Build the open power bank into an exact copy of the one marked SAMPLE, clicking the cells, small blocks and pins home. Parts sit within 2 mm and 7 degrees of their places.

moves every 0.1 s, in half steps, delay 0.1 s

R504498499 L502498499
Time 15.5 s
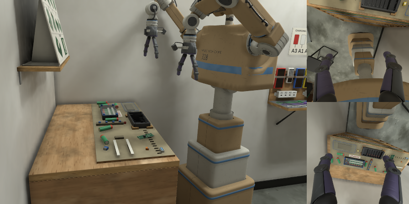C514 R495519586500600500543500410126t500426646i500574647e514442639 L539537535500600500456500590126t500575646i500426647e568453490

R504504499e480522496 L502504499e493514496
R502516499e457558495 L504516499e485540493
R500528500e462568493 L502528501e482558490
R502532501e481554494 L502532501e483562493
R504520499e497528495 L504520501e485548495
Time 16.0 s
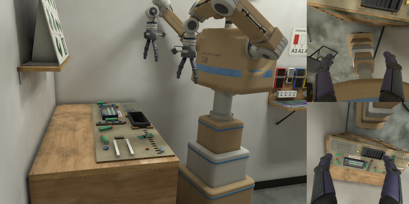C514 R495524586500600500543500410126t500426646i500574647e508451639 L539542535500600500457500590126t500575646i500426647e565461488

Le489528496
hold
L502498499
hold
hold
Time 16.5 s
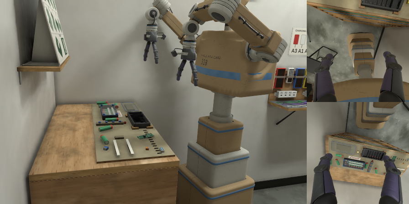C514 R495526586500600500543500410126t500426646i500574647e507454639 L539544535500600500456500590126t500575646i500426647e563467488

hold
hold
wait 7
B501501500
B507507500
B515516499
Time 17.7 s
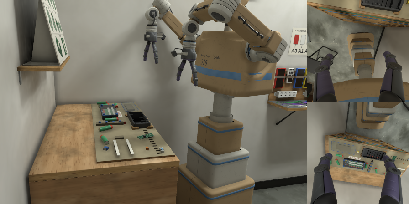C514 R495526586500600500543500410126t500426646i500574647e507454639 L539544534500600500456500590126t500575646i500426647e563467488

B523525499
B530534499
B535540498
L504498499 B539543498
B541544498
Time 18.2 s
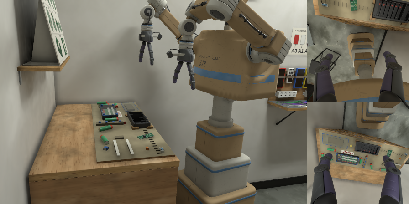C514 R490526567500600500543500410126t500426646i500574647e502454619 L533544515500600500457500590126t500575646i500426647e557467468

B540543498
R503496503 B536540499
B531534499
B524526499
B516518499
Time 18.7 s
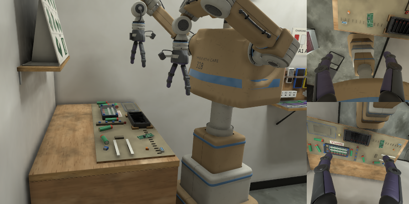C514 R481526538500600500542500409126t500426646i500574647e494454593 L524544485500600500457500591126t500575646i500426647e548467441

hold
hold
hold
hold
hold
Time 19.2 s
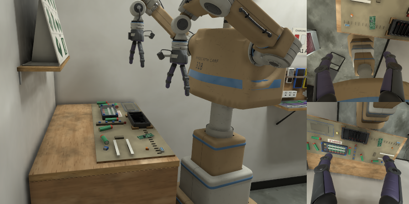C514 R480526535500600500542500409126t500426646i500574647e492454588 L523544483500600500458500591126t500575646i500426647e546467435

hold
hold
hold
hold
hold
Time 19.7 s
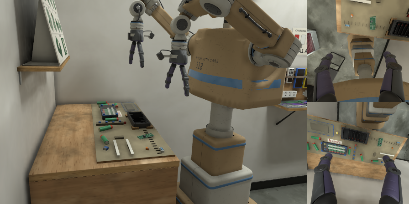C514 R479526535500600500542500409126t500426646i500574647e492454587 L523544482500600500458500591126t500575646i500426647e546467435

R496502507t500504500i500496500 L509498486e510492488
R488508519500498500500t500512500i500488500e500500513 L515498471e520482475
R479516533500496500500e505496525 L525498453e536476459
R472522544500496500500t500510500i500489500e509496532 L534498437e548472446
R466524550500496500500t500507500i500490500e509498532 L540498422e564466440
